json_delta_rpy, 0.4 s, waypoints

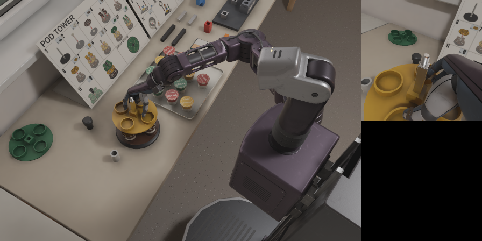R 519 16 118, -15 47 -87, 96 29 0, 35, tips 13 7 105, 13 72 105, 6 37 52, -9 36 47, -19 35 42. Base. Camera -1 396 999, 36 -42 -83, -77 -64 0

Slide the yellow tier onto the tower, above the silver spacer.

{"arm": {"position": {"x": 0.3, "y": -0.1, "z": -8.5}, "rotation": {"roll": 0.0, "pitch": -0.1, "yaw": 0.0}, "grip": 0.25, "thumb": {"thumb_x": 0.0, "thumb_y": 11.0, "thumb_z": 0.0}, "index": {"index_x": 0.0, "index_y": -10.0, "index_z": 0.0}, "middle": {"middle_x": 0.0, "middle_y": 0.0, "middle_z": -0.1}, "ring": {"ring_x": -0.2, "ring_y": 0.2, "ring_z": 0.0}, "little": {"little_x": 0.3, "little_y": 0.0, "little_z": -0.1}}, "base": {"forward": -0.1, "left": 0.2, "turn_left": 0.0}}
